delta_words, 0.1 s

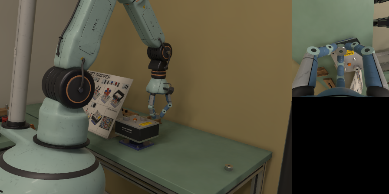R 59 312 1103, 1 100 0, -100 1 1, 23, tips 0 -18 146, 18 10 146, -17 11 146. Base. Camera 472, 1 22 98, 100 -5 0

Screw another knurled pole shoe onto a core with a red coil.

R left 28 down 1 away 13 ccw 16 close 15t500512494i485492493m515490492 B500500500
